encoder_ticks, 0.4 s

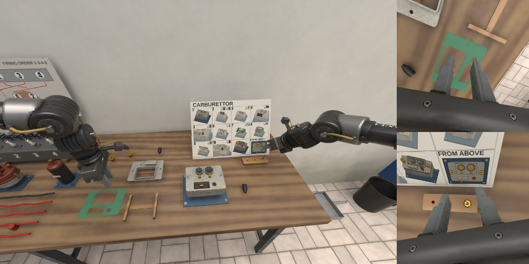R joints 98 40 -117 90 -36 -9 -66, 688 -265 964, 53 25 -81, 42 -91 0, 38. L joints 119 59 -126 127 -69 5 -94, 410 376 989, 2 -4 -100, -93 -36 0, 25. Torso joints 769. Base. Camera 135 11 1475, 77 9 -63, 12 -99 0
3158,2505,721,3074,1641,1941,1294,38,3397,2715,610,3497,1257,2102,982,25,769,0,0,2048

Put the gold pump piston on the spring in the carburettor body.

3158,2504,722,3072,1640,1943,1294,38,3350,2811,555,3481,1257,2017,772,25,768,0,0,2048
